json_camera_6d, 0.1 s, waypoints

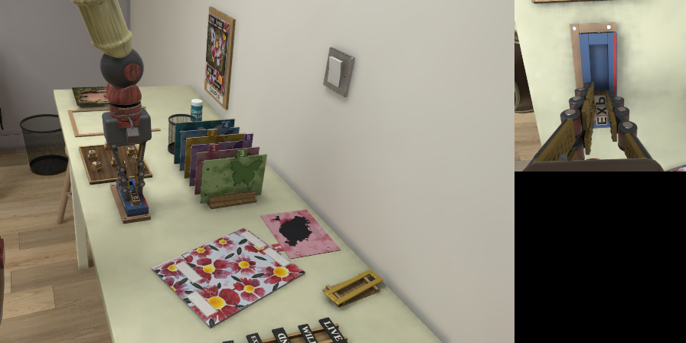R -282 37 1046, -6 87 48, 90 -16 40, 15. Camera 596, 11 -88 -46
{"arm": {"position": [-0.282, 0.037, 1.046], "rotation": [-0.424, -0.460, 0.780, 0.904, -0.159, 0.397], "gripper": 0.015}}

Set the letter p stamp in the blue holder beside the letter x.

{"arm": {"position": [-0.282, 0.036, 1.046], "rotation": [-0.425, -0.458, 0.781, 0.903, -0.159, 0.398], "gripper": 0.028}}
